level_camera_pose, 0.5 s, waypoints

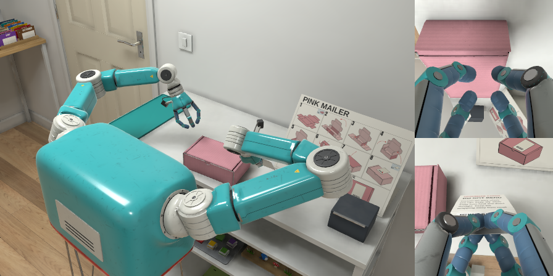R 177 786 1044, 39 71 58, 31 49 -81, 0, tips 0 -6 121, 7 0 121, 0 6 122, -7 0 122. L -52 829 1316, 43 86 -27, -16 36 92, 26, tips 0 20 123, 20 0 123, 0 -20 123, -20 0 123. Base. Camera 968, 1 56 83, 100 -1 0
R544697511539571558531549419000t500500500i500500500m500500500r500500500 L487707579543586473484536592026t500500500i500500500m500500500r500500500 B500500500

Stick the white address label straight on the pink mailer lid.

R522697533541562567537556426000t500507496i487500492m500485490r514500491
